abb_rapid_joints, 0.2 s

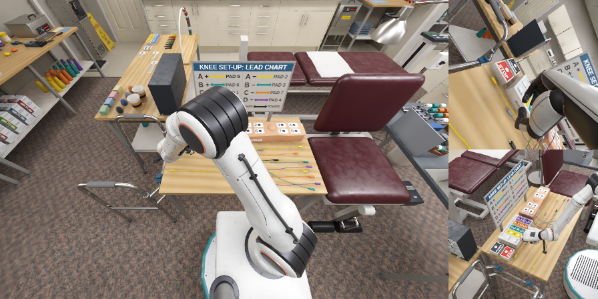R joints -49 35 112 102 -46 -62, 569 344 116, 24 -33 -92, 95 26 15, 3, tips 25 49 155, 25 85 157, 9 62 105, -14 57 94, -31 55 84. Torso joints 567. Base. Head 0 54. Camera 14 159 864, 58 0 -81, 0 -100 0
MoveAbsJ [-48.8,35.0,111.7,101.5,-46.3,-62.3], vmax, fine, tool0;
g_MoveTo 2.9;
Set_thumb [24.5,49.0,154.8];
Set_index [25.4,84.9,156.7];
Set_middle [8.6,61.7,105.0];
Set_ring [-14.0,57.1,93.7];
Set_little [-30.5,55.2,84.5];
Set_torso [567.5];
Set_base [0.0,0.0,0.0];
Set_head [0.1,54.5];

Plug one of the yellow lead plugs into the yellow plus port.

MoveAbsJ [-48.7,32.2,114.9,98.8,-39.6,-55.7], vmax, fine, tool0;
g_MoveTo 2.5;
Set_thumb [24.6,49.1,154.8];
Set_index [25.4,84.5,157.0];
Set_middle [8.4,62.0,105.5];
Set_ring [-14.1,57.1,94.0];
Set_little [-30.2,55.3,84.5];
